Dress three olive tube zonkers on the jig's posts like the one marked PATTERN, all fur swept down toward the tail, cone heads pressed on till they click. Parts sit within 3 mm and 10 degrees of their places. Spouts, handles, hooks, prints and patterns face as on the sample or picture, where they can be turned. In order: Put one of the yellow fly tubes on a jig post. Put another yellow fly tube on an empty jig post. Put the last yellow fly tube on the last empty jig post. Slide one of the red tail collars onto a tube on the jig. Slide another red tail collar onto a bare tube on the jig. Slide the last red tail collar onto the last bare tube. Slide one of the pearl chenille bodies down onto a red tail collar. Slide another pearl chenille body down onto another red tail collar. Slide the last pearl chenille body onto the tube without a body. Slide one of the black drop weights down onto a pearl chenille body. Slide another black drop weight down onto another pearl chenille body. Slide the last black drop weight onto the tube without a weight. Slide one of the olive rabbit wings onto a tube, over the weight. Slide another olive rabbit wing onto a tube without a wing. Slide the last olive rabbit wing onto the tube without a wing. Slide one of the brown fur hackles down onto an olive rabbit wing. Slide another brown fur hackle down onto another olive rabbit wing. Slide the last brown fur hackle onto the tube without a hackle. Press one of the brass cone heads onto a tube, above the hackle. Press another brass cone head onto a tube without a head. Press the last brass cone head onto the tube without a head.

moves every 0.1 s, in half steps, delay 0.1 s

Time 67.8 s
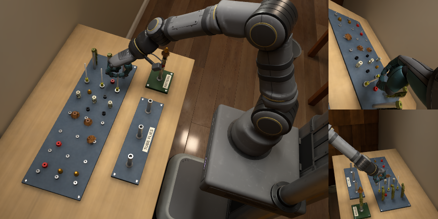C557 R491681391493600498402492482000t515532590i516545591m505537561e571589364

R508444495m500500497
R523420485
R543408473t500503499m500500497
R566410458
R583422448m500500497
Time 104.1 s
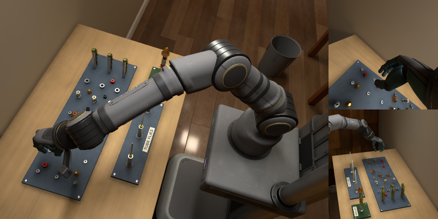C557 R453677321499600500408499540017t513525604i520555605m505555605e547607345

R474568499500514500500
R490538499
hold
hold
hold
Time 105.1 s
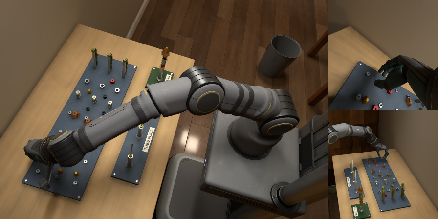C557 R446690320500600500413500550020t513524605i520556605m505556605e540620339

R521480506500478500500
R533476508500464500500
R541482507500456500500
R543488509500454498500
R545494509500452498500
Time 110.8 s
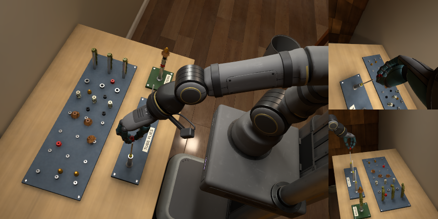C557 R506655325501600500402501482005t513532604i521549606m505550605e605582334

hold
hold
hold
R498502502
hold
hold
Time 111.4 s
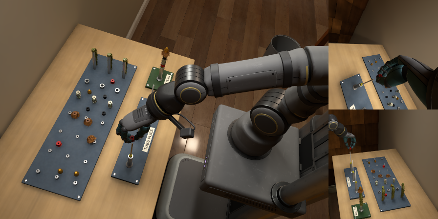C557 R506655325501600500402501482005t513531604i520549605m505550605e605582334

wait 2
R500502500
R502508500
R504512500
R504514502
R504514502
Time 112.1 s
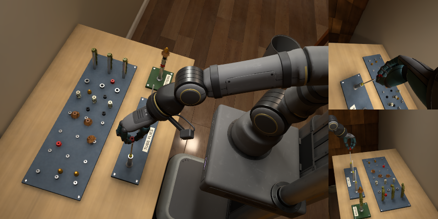C557 R506656325501600500402501482005t513531604i520549605m505550605e605582334

R502514502
R500516502
R498516502
R498516502
R498514502
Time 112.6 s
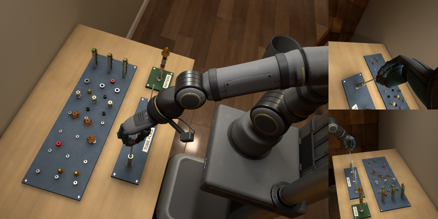C557 R507659325501600500402501482005t513531604i520549605m505550605e604581335

R500510502
hold
hold
hold
R498530500
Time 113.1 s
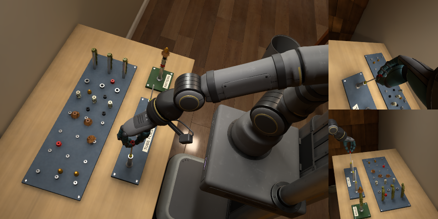C557 R507661325501600500402501482005t513531604i520549605m505550605e603581335

R498558502
R498578502
R498578502
R500564502
R500548502
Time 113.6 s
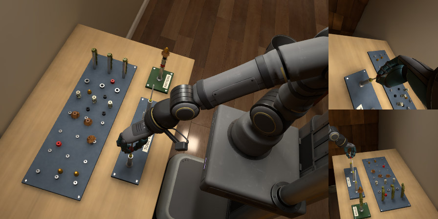C557 R507672325501600500402501482005t513531604i520549605m505550605e596581340

R500536500
hold
Rt500506498i500496499m500497498
R498504500
hold
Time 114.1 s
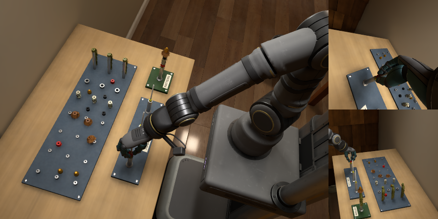C557 R507678325501600500402501482005t513531604i520549605m505549604e590581346

hold
hold
hold
hold
hold
hold
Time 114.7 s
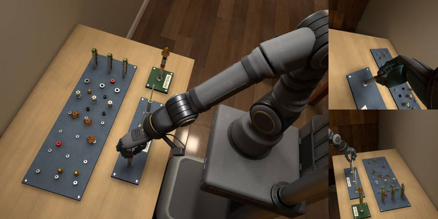C557 R507678325501600500402501482005t512531604i520549605m505549604e590581347

hold
Rt502506498
hold
hold
hold
R500500500t501505499i499497499e501500490
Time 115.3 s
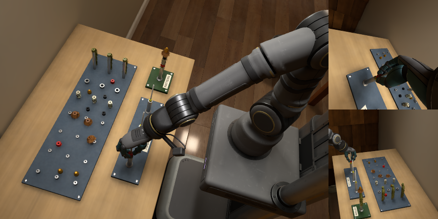C557 R507678325501600500402501482005t513531604i520549605m505549604e590581347

R500502500t501502500i500499500m500499500
Rt500500499i500501500m500501500
Rt500499500i500501500
Rt500499500i500502500m500502500
R500496504t500498500i500502500m500502500
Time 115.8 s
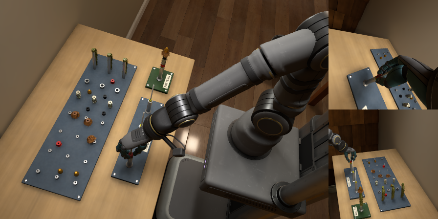C557 R507679324501600500402501482008t513530604i520550605m505550604e590581346

R500478504t500496500i500504500m500504500
R498452504t500494500i500504500m500505500
R498416502m500503501
R500388500
R500378498
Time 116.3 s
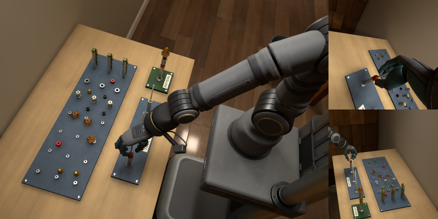C557 R507673325501600500402501482018t513524605i520555605m505555605e594581344

R494388501
R467424508500504500500
R434462518500508500500
R400502525500514500500
R381526530498518500500
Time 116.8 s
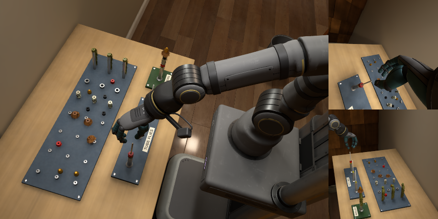C557 R503654325501600500401501483019t513523604i521555605m505556605e601581340

R373544532498520502500e364522562
R371554533498522502500
R375566530500522502500
R376574528502524502500
R382582527502524502500
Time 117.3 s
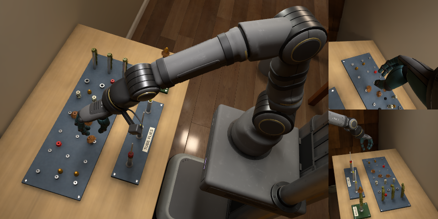C557 R479661331501600499400501496019t513523604i521555605m505556605e576585351

R388590527502524502500
R400600525500522502500
R414606522500518502500
R439600515500514502500
R461586508500510502500
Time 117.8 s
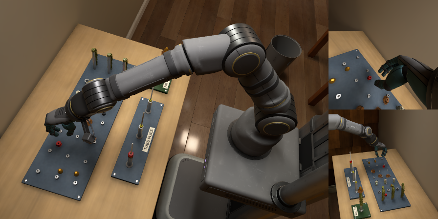C557 R457679336501600499401501512019t513523604i521555605m505556605e553599350

R482556504
hold
R498510502500502502500
hold
hold
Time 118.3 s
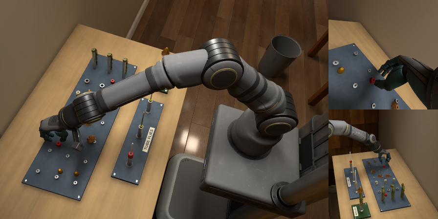C557 R452690337500600500401500517019t513523604i521555605m505556605e547606348

hold
R502512502
R502524502502500500500
R502532502
R500532500
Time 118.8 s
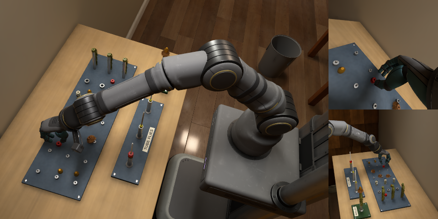C557 R452692337500600500401500517019t513523604i521555605m505556605e547607347

R500528500
R500524500
R500516502
hold
hold
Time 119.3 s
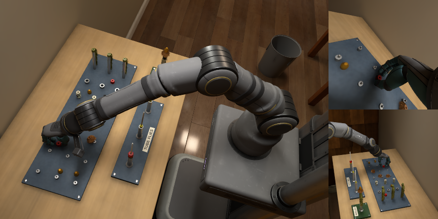C557 R452698337500600501401500517019t513523604i521555605m505556605e545609345

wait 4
R502498500
hold
hold
hold
Rt500503500i499497500m500497500
Rt500505500i499494500m500495500
Rt500505500m500495500
